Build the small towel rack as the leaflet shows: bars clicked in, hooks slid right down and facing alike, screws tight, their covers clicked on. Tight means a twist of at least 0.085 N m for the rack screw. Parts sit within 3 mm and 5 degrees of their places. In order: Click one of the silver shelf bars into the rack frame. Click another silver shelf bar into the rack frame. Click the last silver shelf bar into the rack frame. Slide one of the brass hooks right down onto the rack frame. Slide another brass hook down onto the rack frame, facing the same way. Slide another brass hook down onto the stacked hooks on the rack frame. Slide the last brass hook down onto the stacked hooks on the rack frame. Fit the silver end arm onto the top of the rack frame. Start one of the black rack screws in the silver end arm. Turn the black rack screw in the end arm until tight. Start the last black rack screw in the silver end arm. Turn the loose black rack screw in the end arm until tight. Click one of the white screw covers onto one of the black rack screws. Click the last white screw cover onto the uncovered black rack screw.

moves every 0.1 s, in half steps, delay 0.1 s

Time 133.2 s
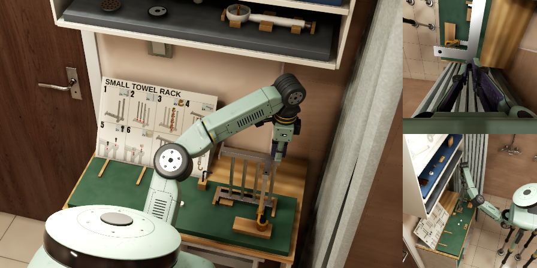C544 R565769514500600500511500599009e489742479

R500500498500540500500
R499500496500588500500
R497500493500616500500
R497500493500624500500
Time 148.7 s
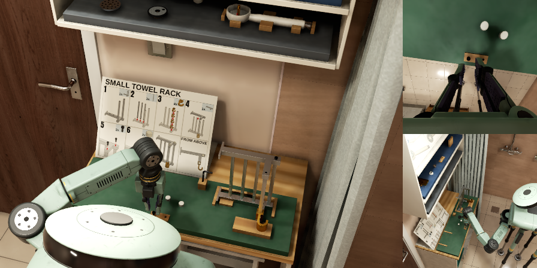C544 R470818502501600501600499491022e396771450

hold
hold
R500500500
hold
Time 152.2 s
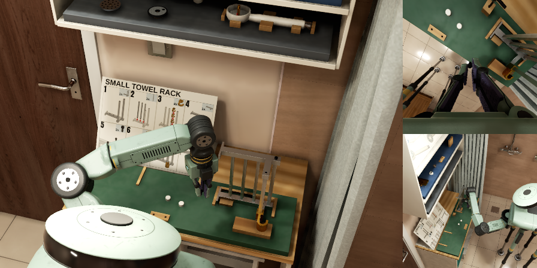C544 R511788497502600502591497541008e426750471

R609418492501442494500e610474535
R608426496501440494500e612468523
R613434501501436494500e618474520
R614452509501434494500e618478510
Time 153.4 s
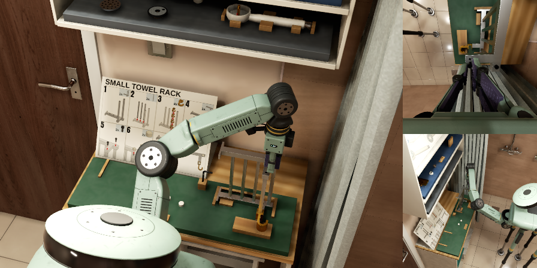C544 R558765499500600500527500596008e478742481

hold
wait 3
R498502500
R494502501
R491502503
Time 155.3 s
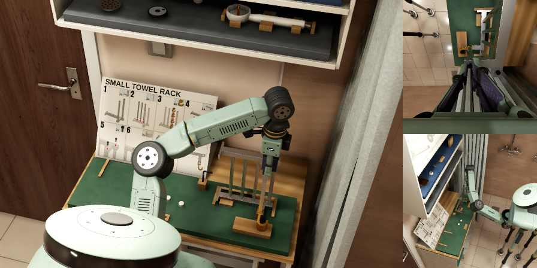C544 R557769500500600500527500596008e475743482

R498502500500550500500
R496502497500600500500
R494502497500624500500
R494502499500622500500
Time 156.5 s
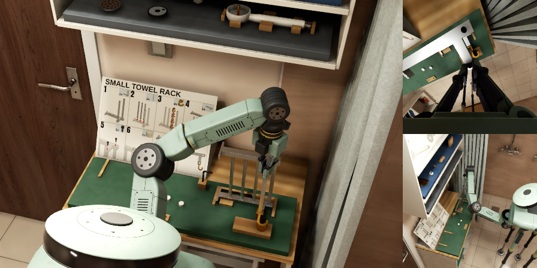C544 R554769499500600500568500426008e475749486

R499502508500624500500e498502500
R501502508500626500500e500500500
R501502508500626500500e502500500
R503502507500626500500e502500500
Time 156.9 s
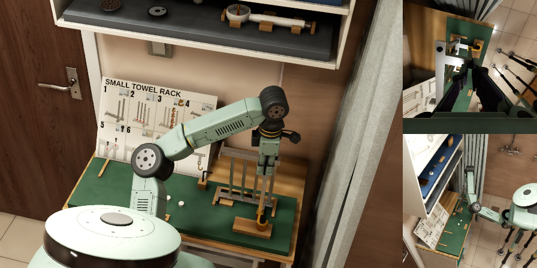C544 R554769501500600500485500401008e475749486

R503502505500624500500e504500501
R505502505500626500500e502500498
R506502503500626500500e504502499
R506502503500622500500e504502501
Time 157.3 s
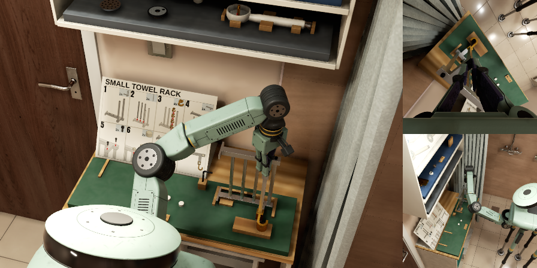C544 R554769502500600500413500451008e476749486

R506502501500624500500e504502501
R504502499500624498500e502502500
R505502497500624498500e502502500
R505502497500618500500e502500500
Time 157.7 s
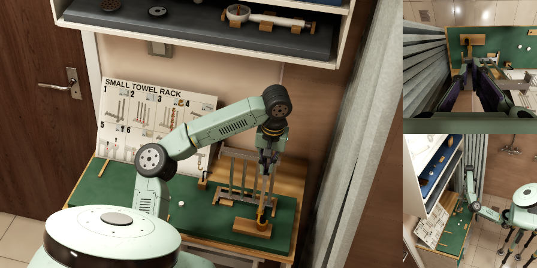C544 R556769502500600500407500537008e477749486

R502502498500574500500
R500502500500530500500
hold
hold
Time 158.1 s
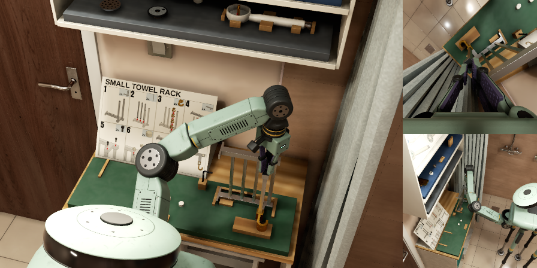C544 R556769501500600500441500581008e478750486

R500500500500500500500
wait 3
R500500500500500500510
R500500500500500500509
hold
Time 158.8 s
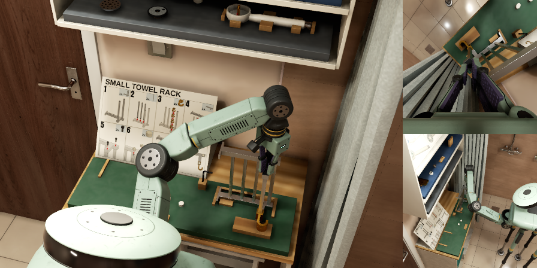C544 R556769501500600500441500581011e478750486

R500500500
R500500500500496500500
R498500502500458500500
R495502505500412500500
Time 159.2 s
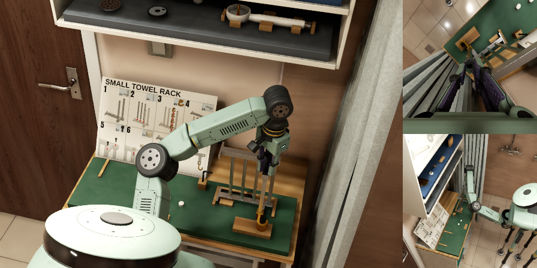C544 R556769501500600500439500579017e478750486

R493502505500384500500
R493500503500378500500
R494500501500376500500
R494500501500378500500e488482490
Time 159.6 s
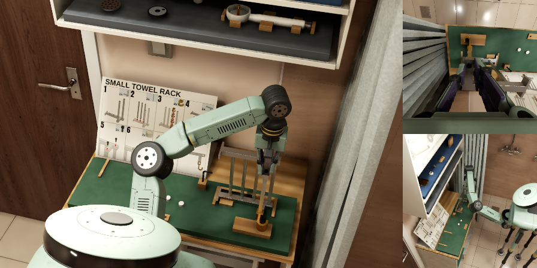C544 R555769502500600500400500509017e475745483

R494500499500378500500e491492494
R494500497500376500500e490500498
R495500495500376500500e494504501
R495500495500376500500e494500501
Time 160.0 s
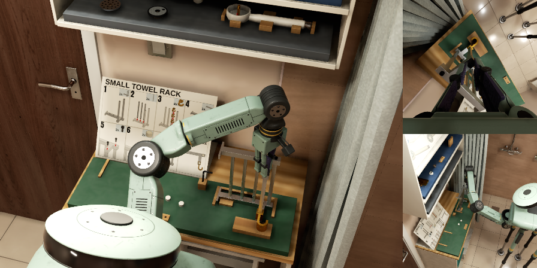C544 R554769502500600500430500429017e473742482

R497500493500378500500e495504503
R499500494500378500500e496498499
R501500494500376500500e500502500
R501500494500374500500e500500498
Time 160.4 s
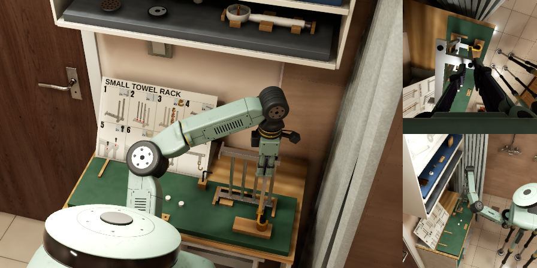C544 R553769501500600500510500400017e472743482

R503500492500376500500e500502500
R505500495500378500500e504502501
R507500495500376500500e504498499
R507500497500376500500e506502501
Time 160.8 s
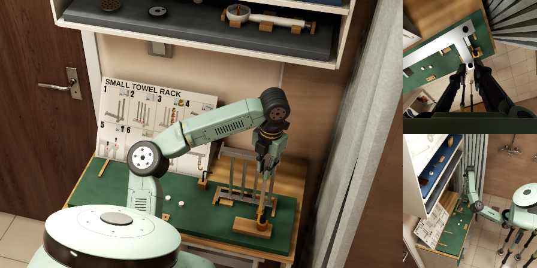C544 R554769499500600500584500446017e472743482

R506498499500378500500e504498499
R506500501500378500500e506502501
R508500501500376500500e506502501
R508500503500376500500e506500499
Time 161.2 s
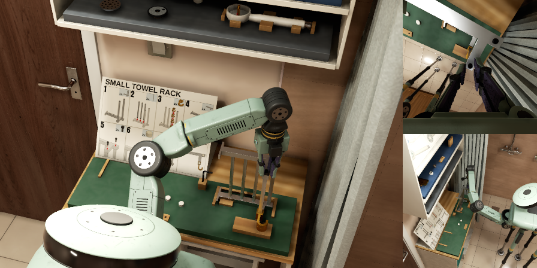C544 R555769499500600500595500530017e474743482

R505500505500376500500e501488492
R503500505500380500500e500486490
R501500504500416500500
R502500502500464500483
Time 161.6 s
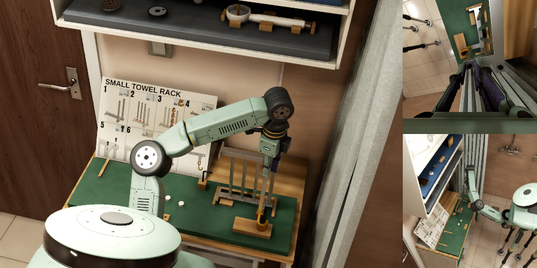C544 R556769500500600500540500592017e475741481

hold
hold
hold
hold
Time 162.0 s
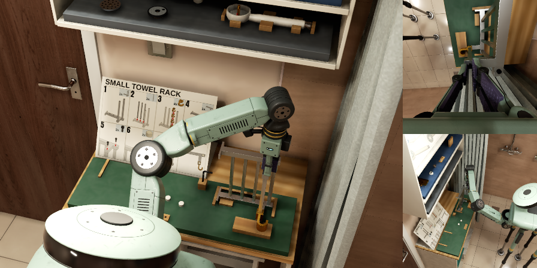C544 R557769500500600500533500595009e475740480

hold
hold
hold
R500500500500504500500
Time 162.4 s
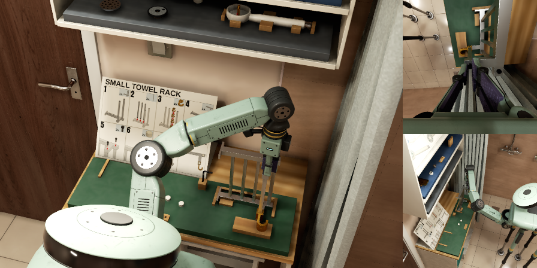C544 R557769500500600500533500594009e475740480

R498500498500540500500
R497500495500588500500e503528519
R495500495500616500500
R494500497500624500500
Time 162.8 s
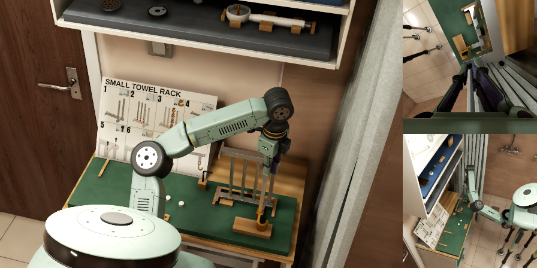C544 R556769499500600500568500573008e475743482

R494500497500624500500
R492500499500624500500
R492500501500624500500e497512508
R491500503500626500500e494502501
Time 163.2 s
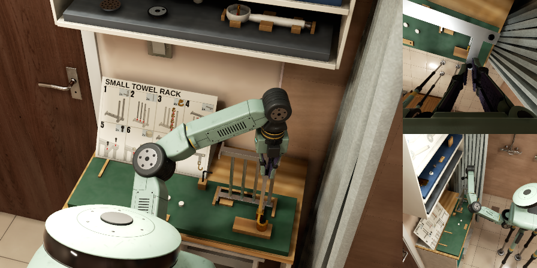C544 R555769499500600500600500493008e476749486

R493500503500624500500e492498499
R493500505500622500500e494498499
R495500505500622500500e496498499
R495500507500622500500e498500500
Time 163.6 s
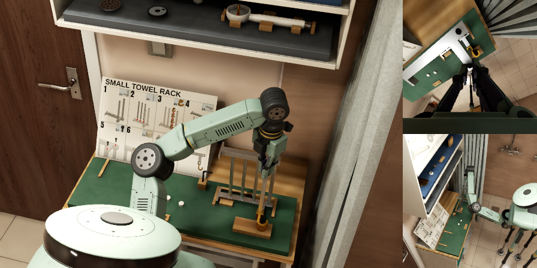C544 R554769500500600500557500418008e475750486

R497500508500624500500e498500500
R499500508500626500500e500496498
R501500508500622500500e502498498
R501500508502624500500e504500501
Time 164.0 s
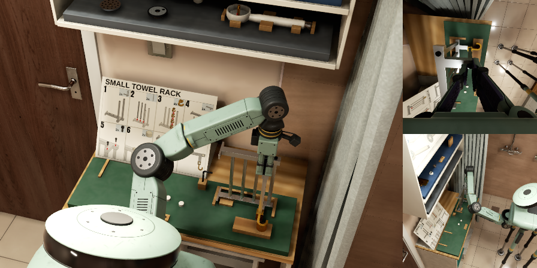C544 R554769501500600500472500404008e474749486

R503500507502626500500e504500501
R503500507500626500500e504498499
R505500505500626500500e507496497
R506500503502626500500e506500499
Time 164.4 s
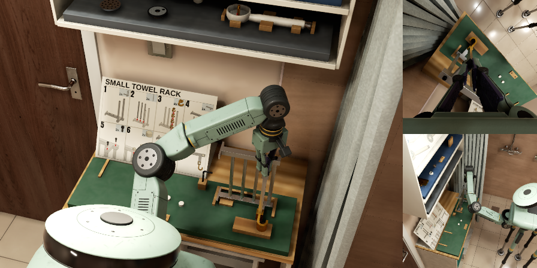C544 R555769502500600499408500462008e475749486

R506500501502624500500e506500499
R506500501500624500500e504500499
R504500499500622500500e504500499
R505500497500620500500e504498499
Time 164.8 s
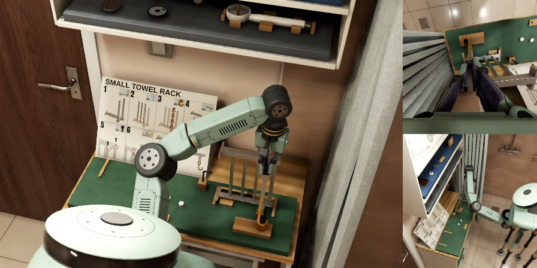C544 R556769502500600500413500549008e477749486

R502500498500586500500
R500500500500540500500
hold
hold
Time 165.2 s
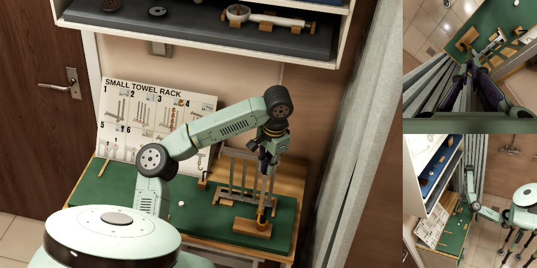C544 R556769501500600500446500584008e478750486

R500500502500498500510
R500500502500498500508
hold
hold
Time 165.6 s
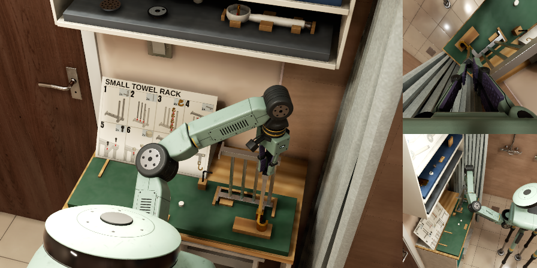C544 R556769502500600499446500584016e478750486

R500500500500496500500
R500500500500460500500
R498500502500412500500
R493500503500384500500
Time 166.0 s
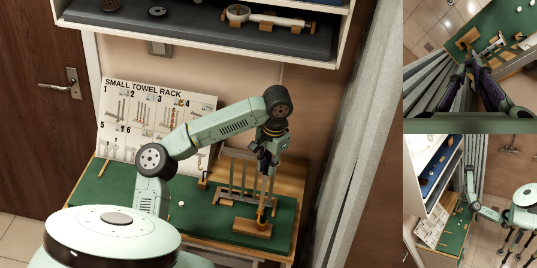C544 R556769502500600500431500572017e477749486

R493500503500376500500
R493500503500374500500
R494500501500374500500e488482490
R492500499500376500500e489490494
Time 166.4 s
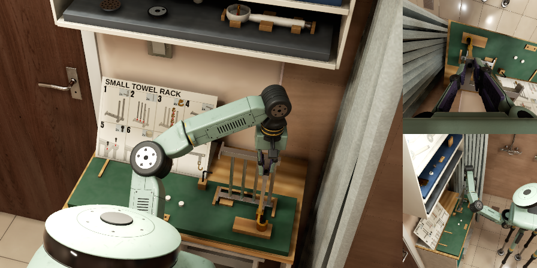C544 R555769502500600500400500503017e474744482

R494500497500378500500e492498499
R495500495500376500500e494502501
R495500495500374500500e494500499
R497500495500372500500
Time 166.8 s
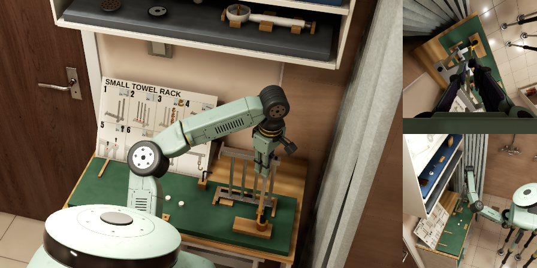C544 R554769501500600500443500418017e473743482

R499500494500374500500e493486491
R499500492500376500500e496496497
R501500494500376500500e500502502
R503500494500376500500e502500500
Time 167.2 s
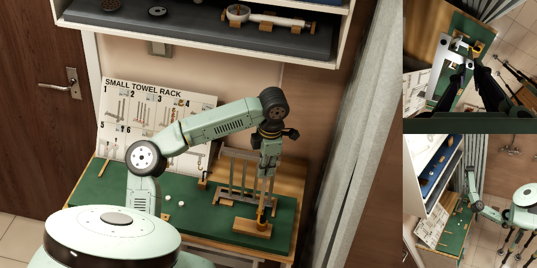C544 R553769500500600500530500404017e471741480

R505500495500376500500e502500500
R505500495500374500500e504500501
R507498497500374500500e504500499
R508500499500374500500e506502499
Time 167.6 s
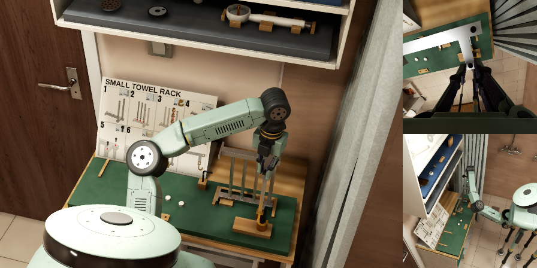C544 R554769499500600500593500463017e472741481

R508500501500376500500e506502501
R506500501500376500500e506502501
R506498503500374500500e508502501
R506500503500376500500e506502499
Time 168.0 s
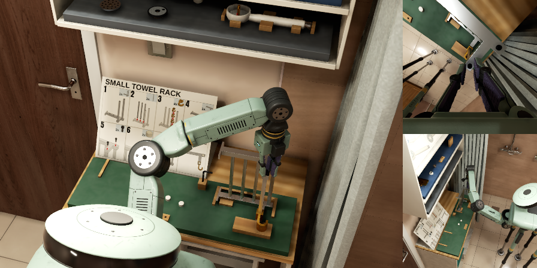C544 R556769499500600500587500550017e473741481

R505500505500380500500e504500501
R501500504500416500500
R500500502500462500483
hold
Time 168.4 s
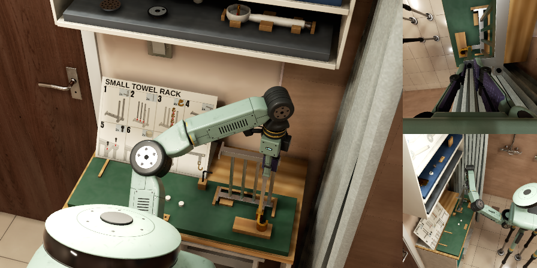C544 R556769500500600500534500594017e475740480

hold
hold
hold
hold
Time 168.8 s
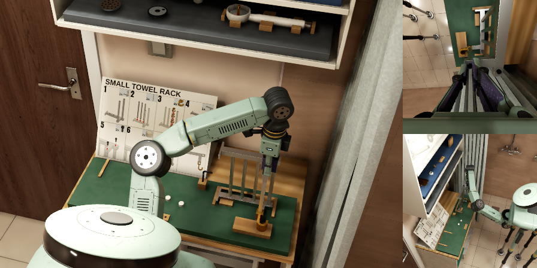C544 R556769500500600500533500595009e474740480

R500500500500504500500
R500500500500540500500
R498500498500588500500e505528517
R497500495500616500500
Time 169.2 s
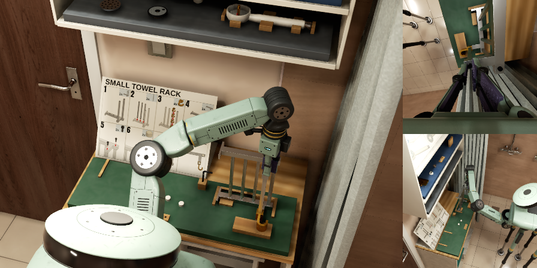C544 R556769500500600500551500586009e474741481

R495500495500622500500
R494500497500624500500
R492500499500624500500
R492500501500626500500e497514508
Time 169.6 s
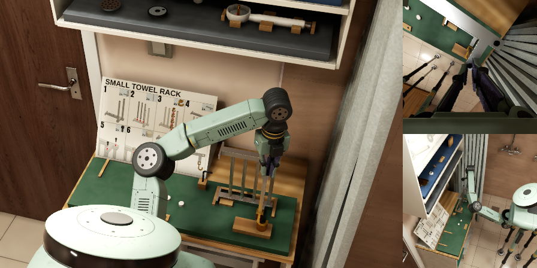C544 R555769499500600500599500516009e476748485

R492500501500626500500e494502501
R493500503500624500500e492498499
R493500505500626500500e494500501
R495500505500622500500e496500501
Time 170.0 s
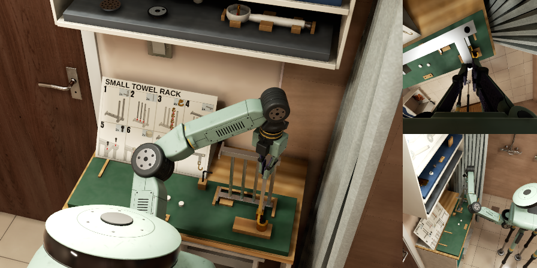C544 R554769499500600500573500432009e475749486

R495500507500622500500e498500500
R497500508500624500500e498498498
R499500508500624500500e500498498
R501500508500622500500e502496498
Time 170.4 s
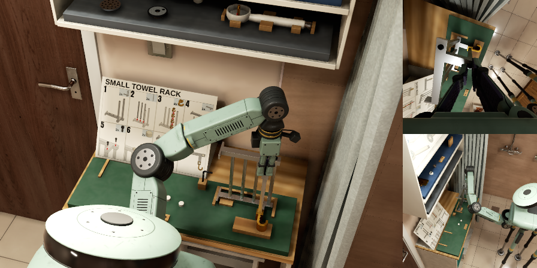C544 R554769500500600500493500400009e474750486

R501500508502624500500e502500500
R503500507502624500500e504500501
R503500507502624500500e504500499
R505500505500626500500e506498499
